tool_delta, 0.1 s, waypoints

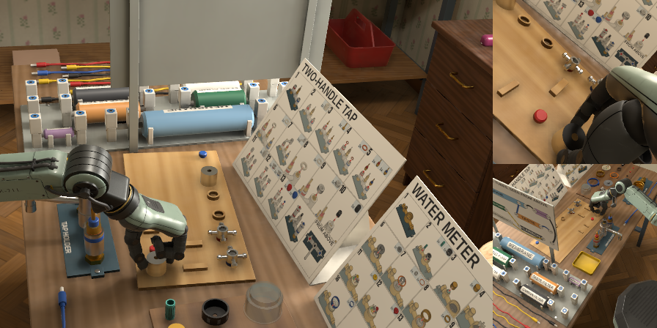R -87 892 1013, 0 100 0, 92 0 39, 17, tips 20 31 148, 20 82 149, 8 52 88, -13 49 78. Base. Camera 929, 5 55 83, 100 -9 0

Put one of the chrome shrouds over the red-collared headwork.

R500500470501500500484t501516497i502487497m500499494r500500495 B499500500
